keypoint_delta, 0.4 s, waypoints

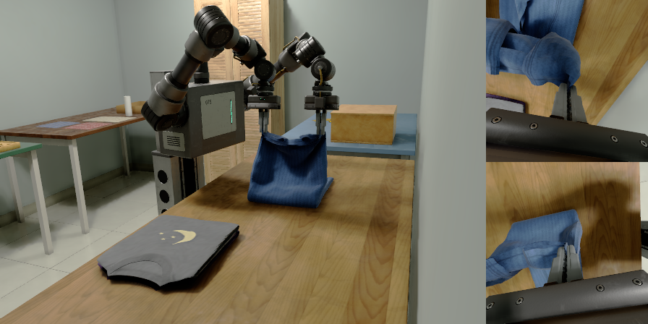R 64 272 1457, -6 98 -17, -93 0 37, 3. L 257 272 1382, -6 98 -17, 93 0 -36, 3. Base. Camera 527, -1 26 97, 100 4 0

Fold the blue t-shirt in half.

R491500490494500501502500499 L487500480494500501502500499 B500500514
